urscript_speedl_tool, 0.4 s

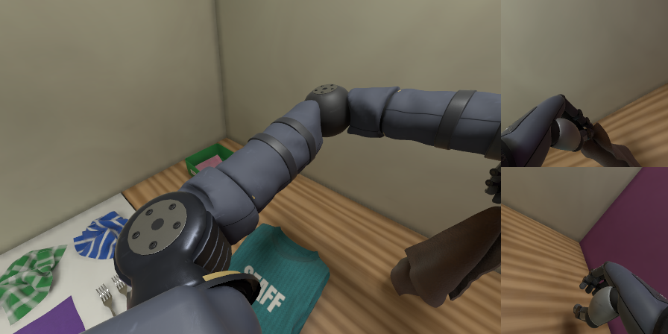R 475 509 -203, 25 97 8, 91 -26 32, 28, tips 15 25 124, 21 69 126, 4 69 125, -13 69 122, -28 71 109. L 454 256 213, 18 98 8, -61 18 -77, 0, tips 18 -40 124, 22 -51 126, 3 -47 126, -13 -47 122, -28 -49 109. Base. Head 63 39. Camera 706, 0 63 78, 100 0 0

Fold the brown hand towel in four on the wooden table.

speedl(in_tool([0.000, 0.000, 0.000, 0.00, 0.00, 0.00]), a=5) # right
rq_move(180) # right
set_thumb([0.000, 0.000, 0.000]) # right
set_index([0.000, 0.000, 0.000]) # right
set_middle([0.000, 0.000, 0.000]) # right
set_ring([0.000, 0.000, 0.000]) # right
set_little([0.000, 0.000, 0.000]) # right
speedl(in_tool([0.064, 0.018, 0.040, -0.07, -0.14, 0.07]), a=5) # left
rq_move(255) # left
set_thumb([0.000, 0.000, 0.000]) # left
set_index([0.000, 0.000, 0.000]) # left
set_middle([0.000, 0.000, 0.000]) # left
set_ring([0.000, 0.000, 0.000]) # left
set_little([0.000, 0.000, 0.000]) # left
set_base([0.000, 0.000, 0.000])
set_head([0.00, 0.00])
